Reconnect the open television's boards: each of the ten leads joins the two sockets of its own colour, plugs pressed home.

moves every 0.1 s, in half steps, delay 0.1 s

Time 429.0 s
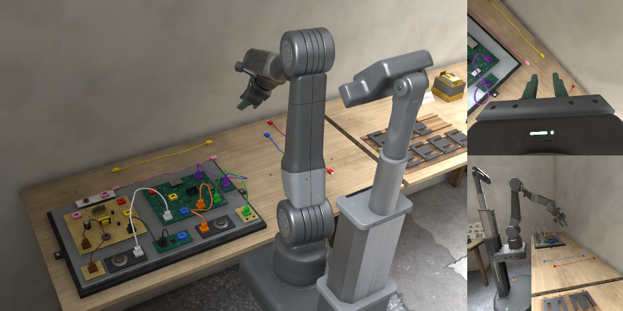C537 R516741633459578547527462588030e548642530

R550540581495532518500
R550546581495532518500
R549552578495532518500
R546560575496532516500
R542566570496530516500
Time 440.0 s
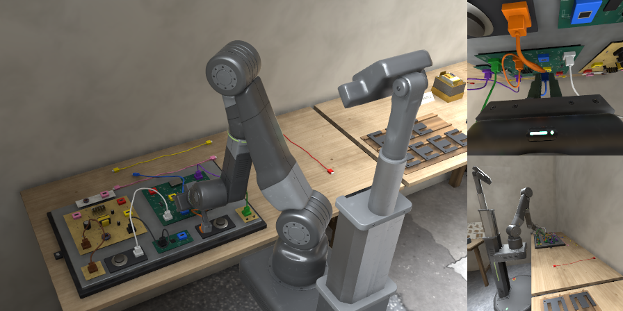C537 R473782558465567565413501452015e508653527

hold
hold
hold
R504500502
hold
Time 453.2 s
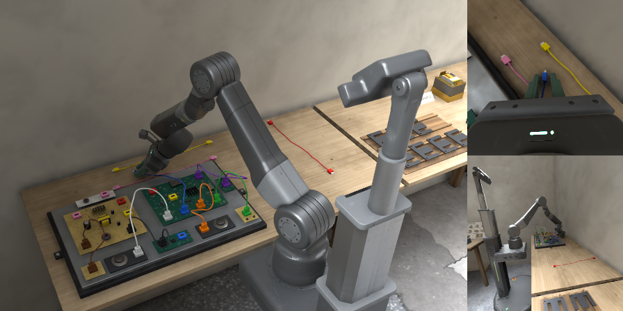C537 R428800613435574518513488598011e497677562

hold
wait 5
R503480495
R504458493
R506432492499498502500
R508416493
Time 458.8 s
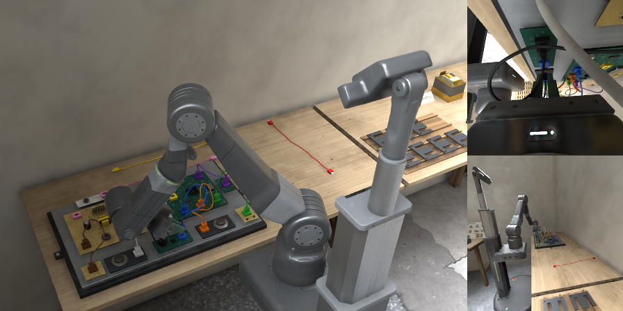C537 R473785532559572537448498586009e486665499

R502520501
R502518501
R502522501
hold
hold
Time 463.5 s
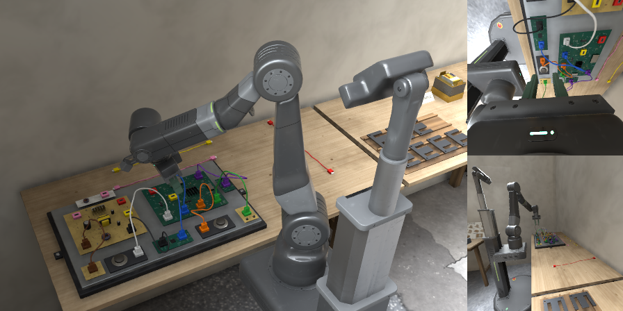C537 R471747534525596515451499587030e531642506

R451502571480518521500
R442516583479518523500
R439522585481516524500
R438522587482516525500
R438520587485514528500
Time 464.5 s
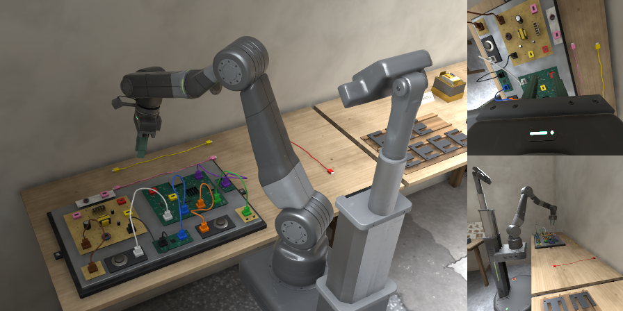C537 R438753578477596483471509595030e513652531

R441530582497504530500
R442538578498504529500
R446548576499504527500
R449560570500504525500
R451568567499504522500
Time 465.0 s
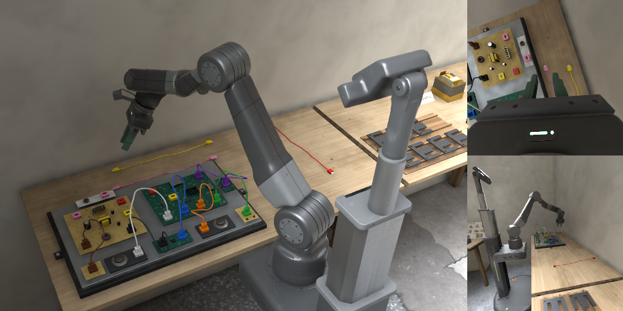C537 R422764601452586483473504596030e503663548

R455576560499506522500
R461582552500506521500
R469584540500504516500
R479582527500502513500
R487570516500502509500
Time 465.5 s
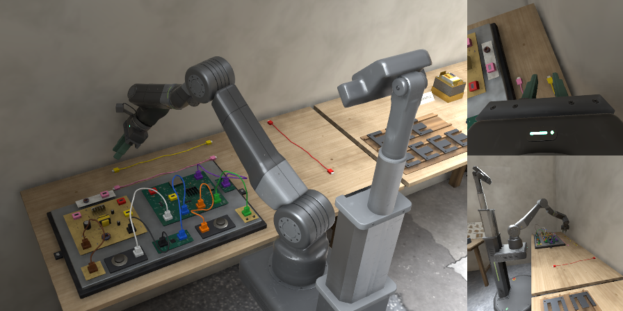C537 R411786616437576484476500597030e494682564

R494550506500502504500
R500528500
R501510498
R501502498
hold
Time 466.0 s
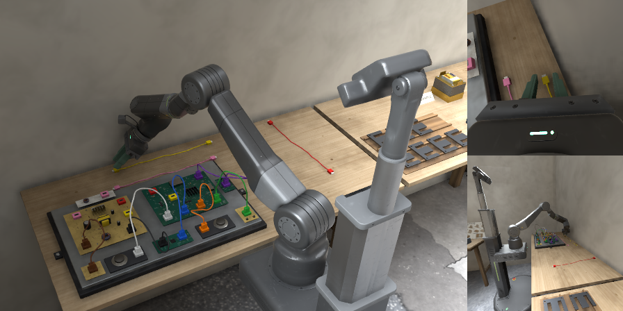C537 R409796617435574485477500597030e490690569

hold
R503510499
R503522499
R503526499
R501520498
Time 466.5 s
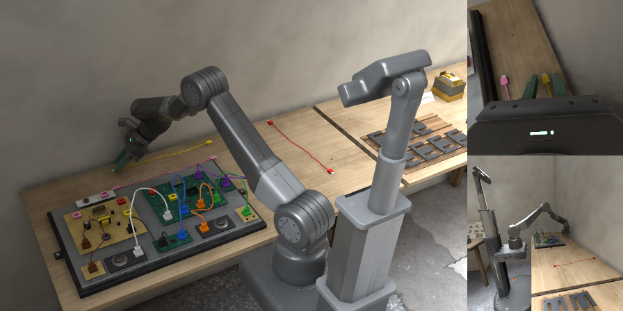C537 R409799617435575485477500597030e490692570

R501512498498502499500
hold
hold
R503496499499498502470
hold
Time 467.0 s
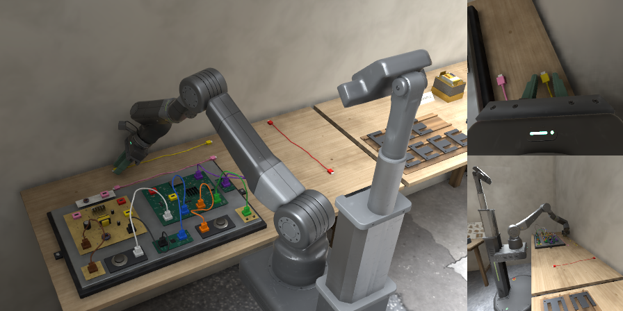C537 R409802617435575485478501597030e489694571

R503500499500500500500
hold
hold
hold
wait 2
R501480498502498501500
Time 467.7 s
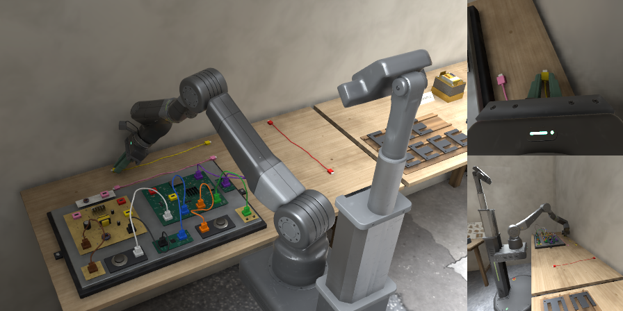C537 R409802617435574484477501597015e489694571

R501460498504496500500
R500442496509488500500
R498438495516480500500
R498436495521476500500
R498438495522472501500
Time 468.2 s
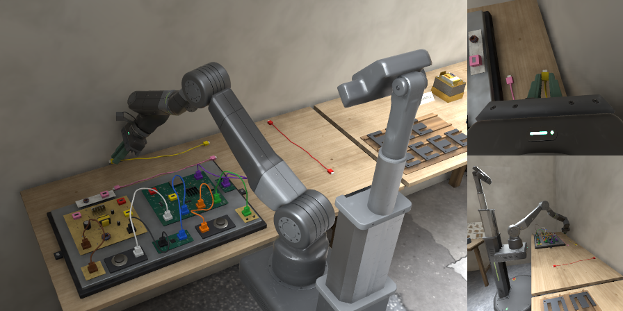C537 R409789617437576484466492594015e491688568

R498440492522470501500
R496440491525470500500
R497440489525470500500
R497440489523470499500
R496440491523472499500
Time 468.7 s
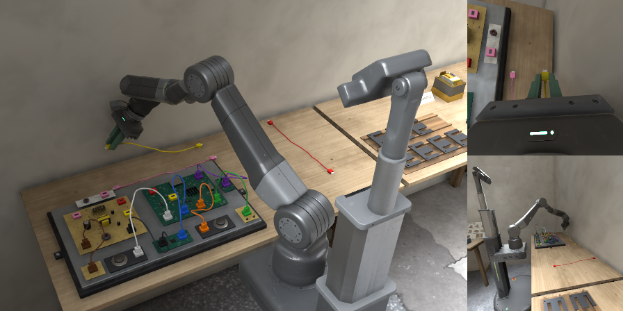C537 R408773614442580484442472577015e493679561

R494440490523472499500
R495440488523470499500
R496442486523470499500
R496442486525472500500
R494440486525472500500
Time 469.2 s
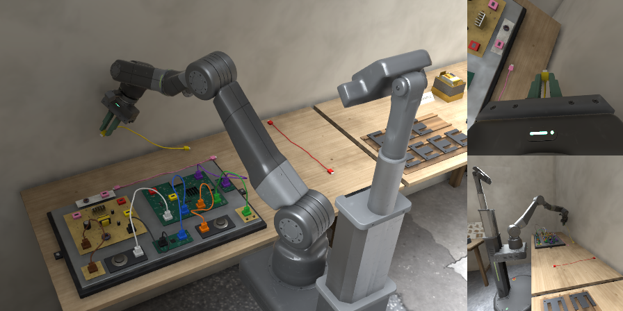C537 R406757612447584487424459550015e495673555

R492440485523470499500
R492440485524470497500
R492442485524472497500
R492440482524472497500
R492440480524470497500
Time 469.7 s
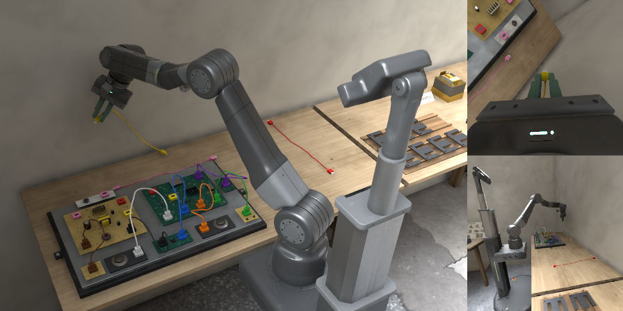C537 R403742608451587493414453517015e496668548

R491442479524470497500
R489442478522472496500
R486446475522472496500
R486446472524472497500
R484448466523470494500
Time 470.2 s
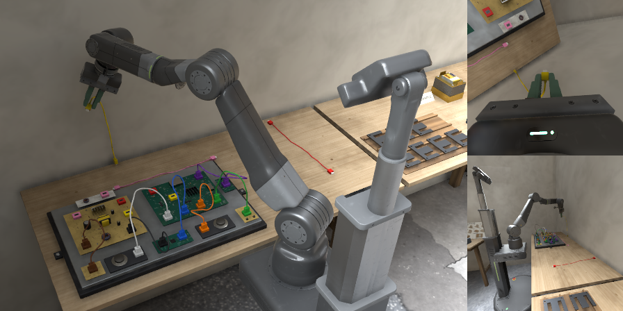C537 R399727601455590500412456482015e496665542

R481454463523470494500
R476462460522470493500
R474470455520470492500
R474480452521470491500
R473492449519470490500
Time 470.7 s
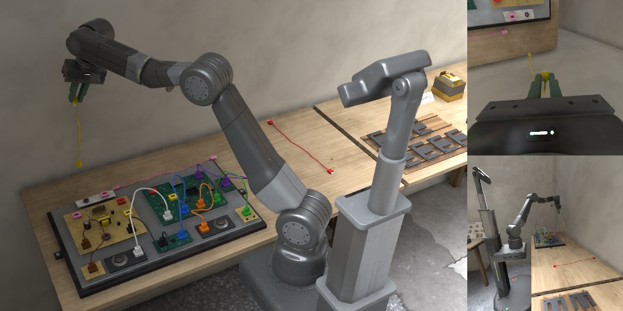C537 R393716591460592507419469449015e493664535

R471500448517470489500
R474514450516470486500
R481526451516470483500
R488538455516474479500
R498548458517482477500
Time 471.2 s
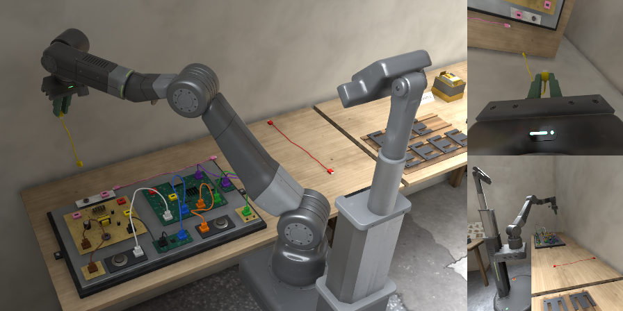C537 R385720577471595512435490425015e486668528

R514554462522500480500
R527550467525518486500
R538540471526526494500
R545534474526526498500
R554528475529524502500
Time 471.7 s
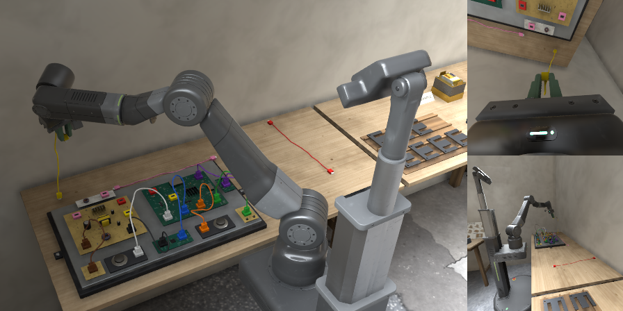C537 R391734568486593534428515432015e484668519

R562524474529522504500
R570520476532518508500
R577520475532514512500
R587522474531508519500
R591526474526504523500
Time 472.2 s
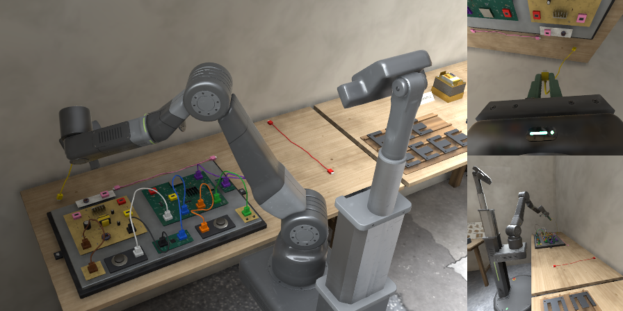C537 R408740561487578561417525451015e496658509

R588536475518500526500
R582552478511496526500
R563576484500496525500
R542594489493498521500
R523602494492500514500
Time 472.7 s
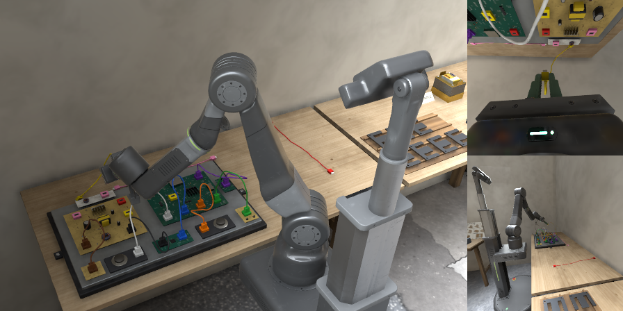C537 R429755555469566569413510452015e508650507

R514602496494500506500
R507588499
R504568500499500502500
R504546502499500502500
R502528501
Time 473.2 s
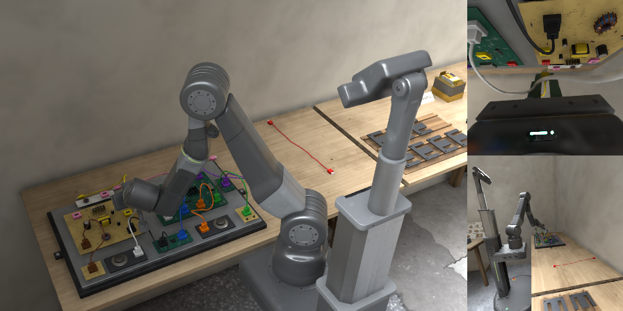C537 R431779554466566567413505452015e494659512

R503514499499500502500
hold
R502498501
hold
hold
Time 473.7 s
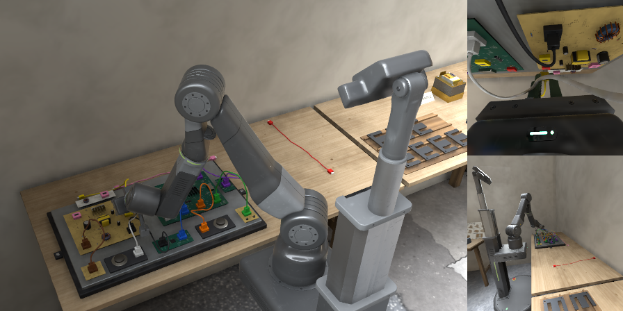C537 R431782554466566567413504452015e491661514

hold
hold
R502498501
hold
R502498501
hold
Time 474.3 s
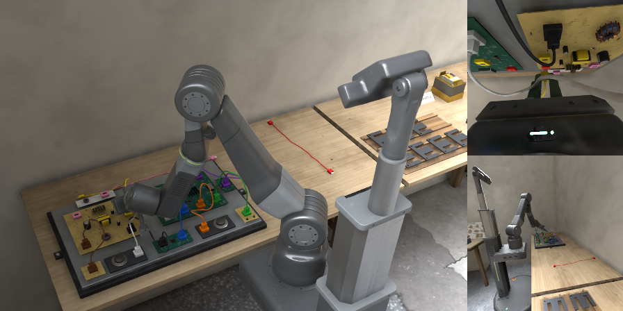C537 R431782555466566567413504451015e491661514

hold
R503512499
R502524496
R501528498499500497500
R503524499
R504520500500500500500
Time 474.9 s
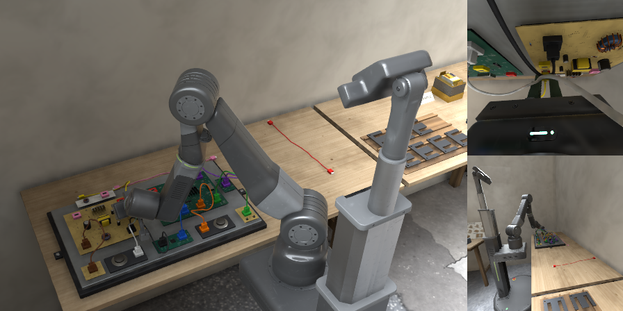C537 R431787554467567566413504452015e487664514

R503516499
R502518501
R502522501
hold
hold
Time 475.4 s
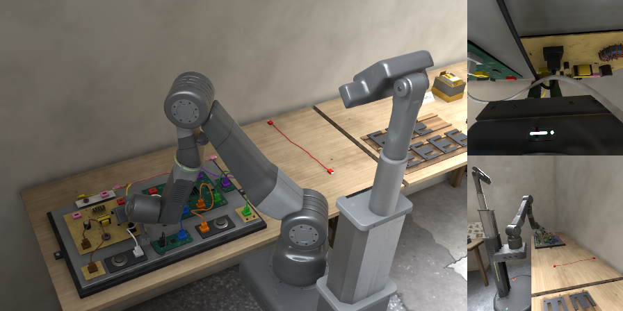C537 R431789554466565568412504452015e484667515

R502506501
R502498501
R502496501
hold
hold
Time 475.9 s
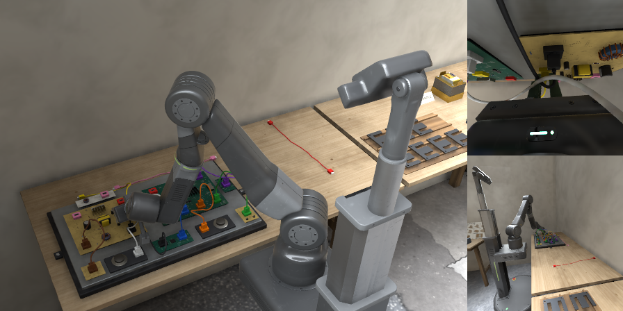C537 R431789554466567566413504452015e485666515

R503496499500500500515
hold
R503496499502500501500
hold
hold
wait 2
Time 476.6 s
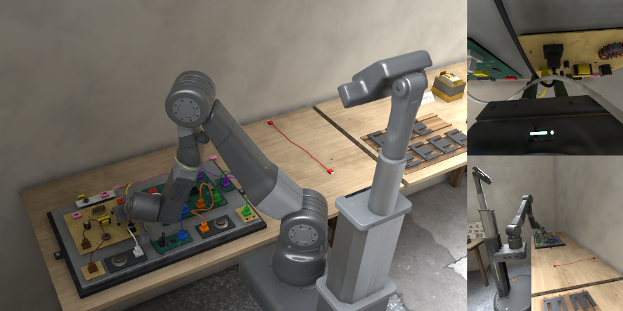C537 R431789554466567567413504452030e485666515

hold
R502498501
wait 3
R506488494500500496500
R511468483499502488500
R514452474493504483500
R515442472484504478500
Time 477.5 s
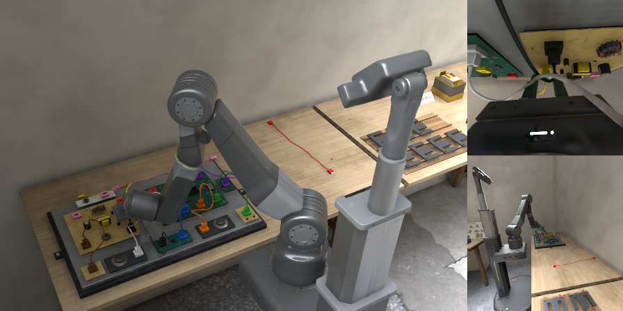C537 R432786553470568567413508452030e488664512

R515438476476504478500
R512440482467502485500
R509444487465502493500
R507444490467500498500
R506432494475500500500
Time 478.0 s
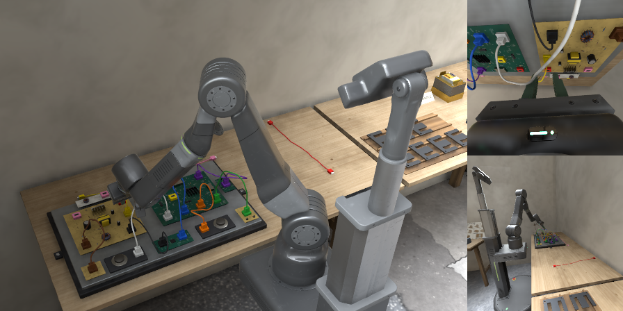C537 R435770547482586549413509452030e505652506

R504414497486500501500
R500406500491502504500
R495408504491510509500
R490424510488516514500
R482442517484522517500
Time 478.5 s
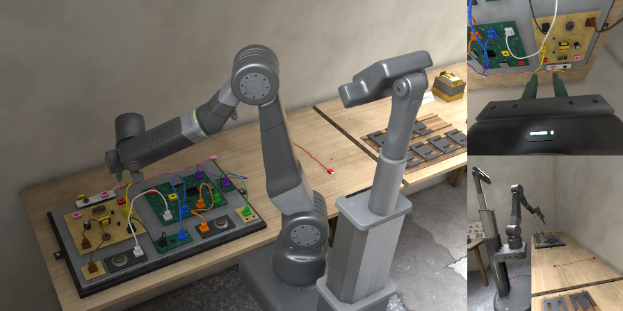C537 R434748546479591535412498453030e522645507

R473458524482524520500
R464472529481526519500
R460482533480528516500
R456490536480526516500
R455496537480526516500
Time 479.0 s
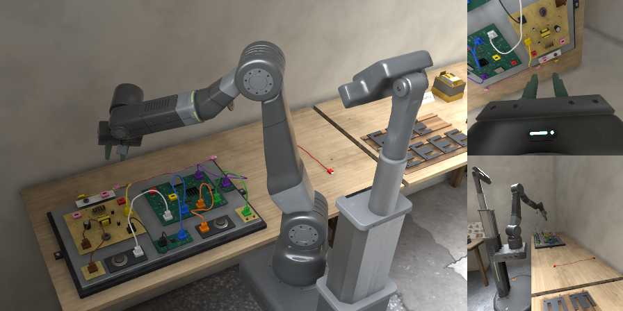C537 R426737553471592525406477477030e522645510

R452502538478526516500
R452510538477526513500
R453516536477526513500
R456524536476526512500
R459530535474526511500
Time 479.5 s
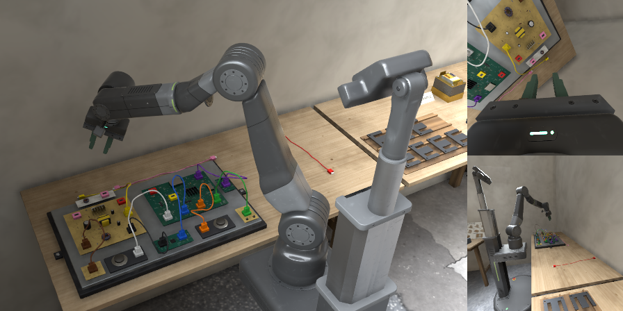C537 R412739563464592514408462507030e511650517

R461538531475526509500
R464544529473524508500
R468550526473524508500
R471554525472524506500
R473556522472524506500
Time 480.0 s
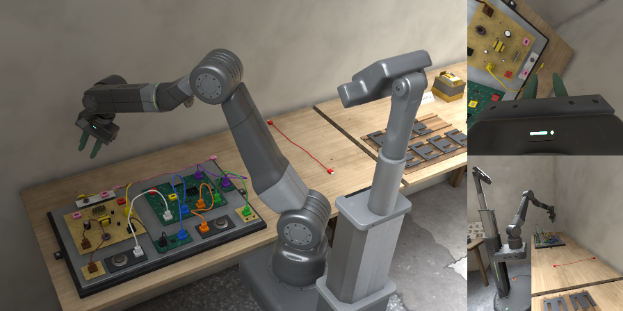C537 R401750572458591500416461538030e498659527

R476558519472524506500
R480558516472524506500
R483558516471524503500
R484560514471524503500
R484562512471522503500
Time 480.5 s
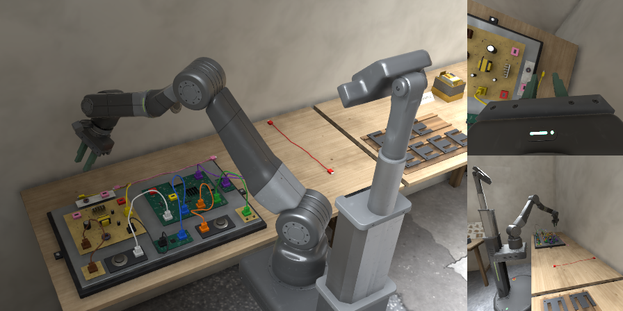C537 R394767577453587486430473566030e488670537

R487562511471522503500
R488562510471524503500
R491562509472522501500
R494562506477518501500
R497554505481514501500
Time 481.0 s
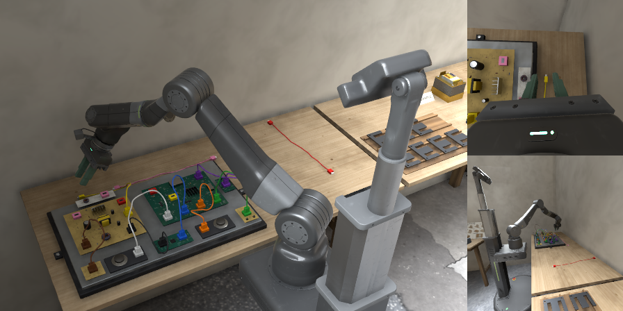C537 R390785580447581474446492584030e480682547

R499542502488510501500
R501526498495504502500
hold
hold
R502498501
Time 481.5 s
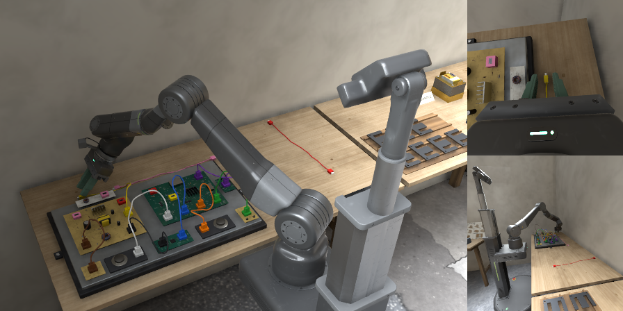C537 R389795581444578470453500588030e477689552

hold
R502506501499500502500
R502518501496502507500
R502526501495502509500
R504524502499502506500
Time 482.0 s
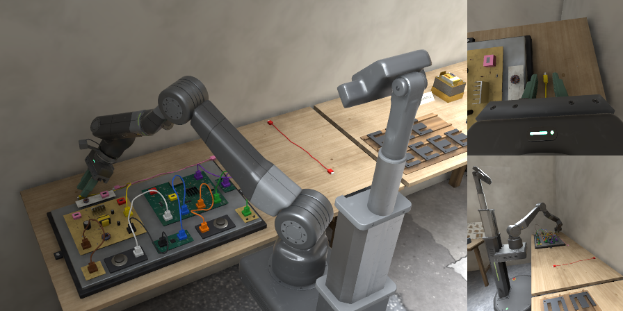C537 R389797581443576469453501588030e477691553

R503516499500500504500
R503506499499500502500
R503500499
hold
R501496498500500500470
hold
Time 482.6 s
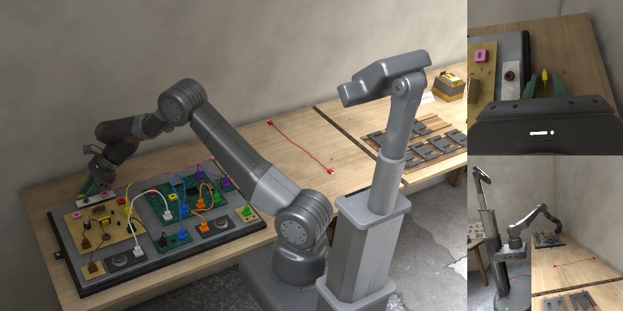C537 R389801581440574469454500589030e476693555

hold
R503498499
hold
hold
hold
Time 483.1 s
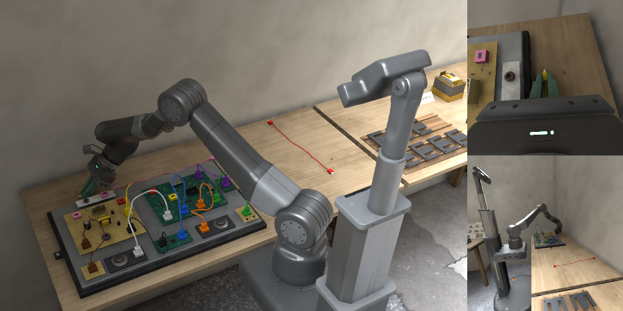C537 R389801581440574469454500589009e476693555

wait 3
R504482500497502501500
R507464499494506499500
R513452498488514496500
R515450497483520493500
R517448498480524491500
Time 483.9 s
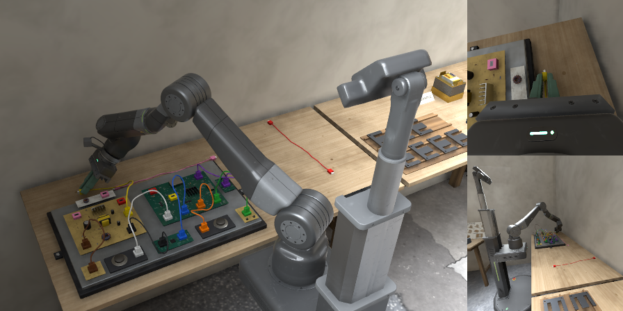C537 R390794581439573469461507592009e479689554

R517450498475526491500
R519450499475526491500
R519450499475526491500
R522452498475526491500
R522454498475526491500
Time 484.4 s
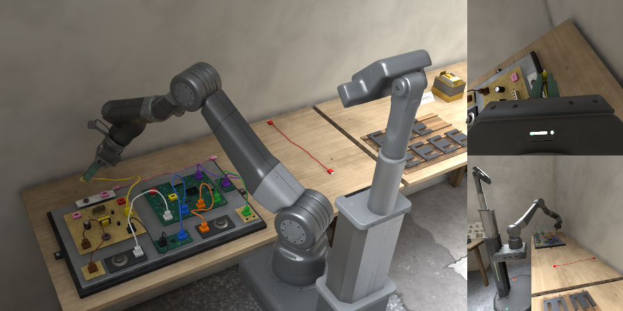C537 R395780580438571468486531594009e486679551

R522452496476526490500
R522452496476526490500
R524454497475526491500
R526454498473526490500
R526454498473524490500
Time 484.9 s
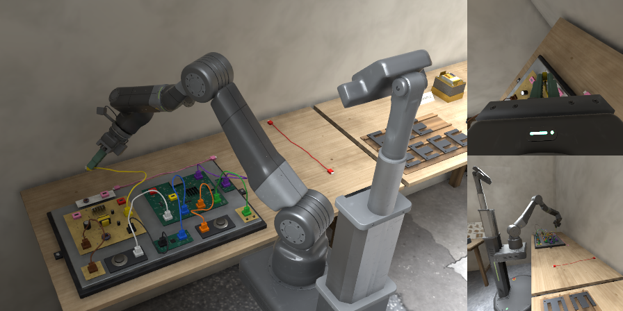C537 R401768580436569467513552584009e493671549

R527456496475524491500
R527456496475526491500
R529456497475526491500
R531458496474524489500
R531460496474524489500
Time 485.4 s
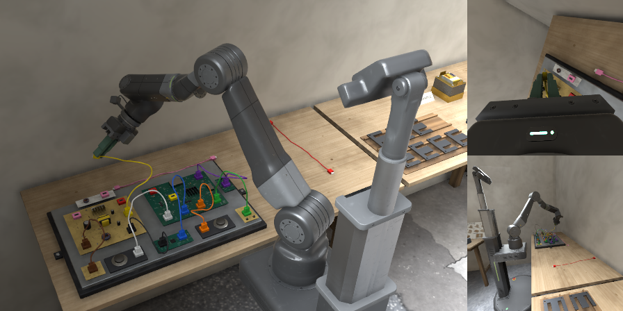C537 R408757579434567466537568564009e501663546

R532460495475526491500
R534462496475526491500
R536464496474524489500
R536468496474524489500
R539472496473524490500
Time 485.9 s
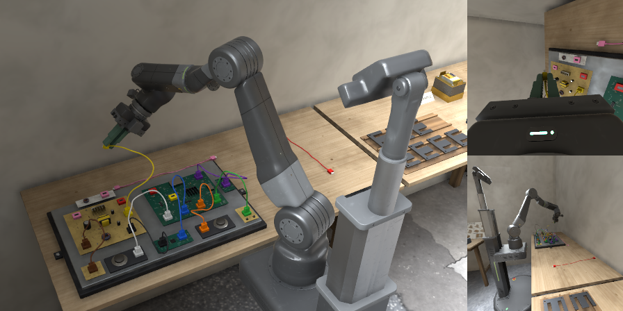C537 R416747579433566466556575535009e510657542

R541474495473524490500
R541476495474524489500
R541478495474524489500
R541482495474524489500
R543486496474524489500
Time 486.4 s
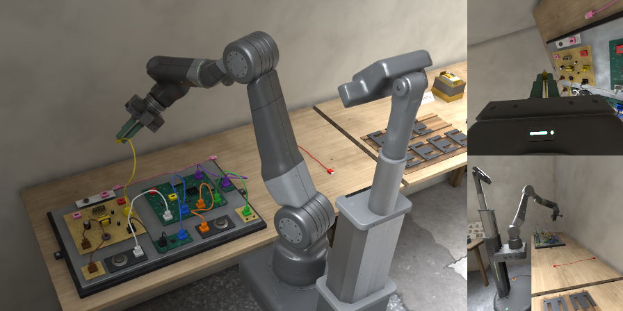C537 R427740577431564466568573501009e519651538

R544490494475524487500
R542490493475524487500
R542494493474524489500
R543498496474524489500
R541500495473522488500
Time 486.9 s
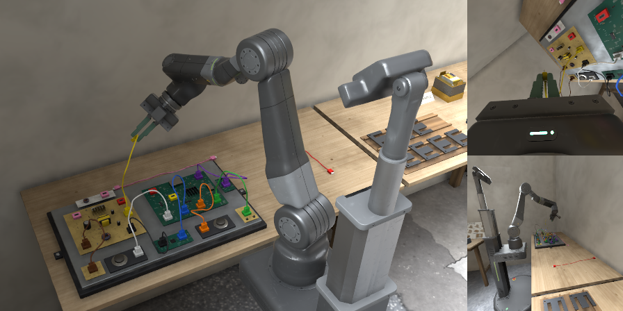C537 R438738576431564467572561468009e526648535

R541500495473522488500
R540504494475522487500
R540506494475524487500
R539508496474524486500
R539508496474522486500
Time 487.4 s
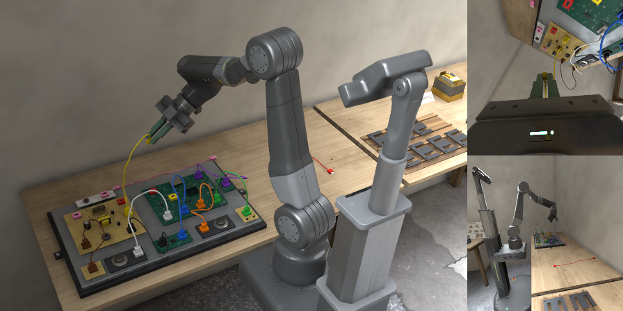C537 R449740575431564466568541439009e531646533

R536514496474522486500
R532516495474522486500
R530522495474522486500
R527526496475520487500
R524534497477518488500
